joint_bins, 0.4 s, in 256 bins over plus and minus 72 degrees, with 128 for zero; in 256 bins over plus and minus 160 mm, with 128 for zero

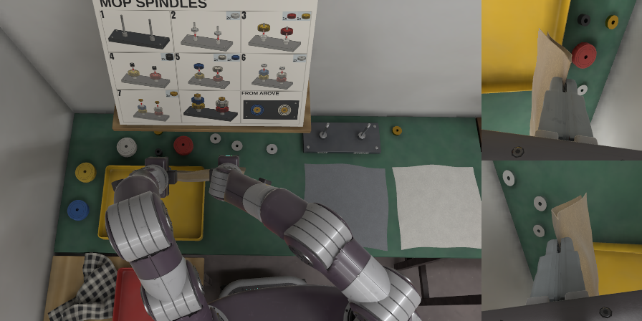R joints -45 23 35 78 -37 33 -11, 460 104 186, 42 -5 -91, -90 7 -42, 2. L joints 17 35 -11 132 -97 -9 -13, 468 277 184, 41 -4 -91, 91 -7 41, 2. Torso joints 738. Base. Camera 108 96 1287, 32 -2 -95, -7 -100 -1

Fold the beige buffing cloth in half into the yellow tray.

122 149 115 107 137 141 122 12 142 136 127 114 91 120 153 9 128 128 128 128
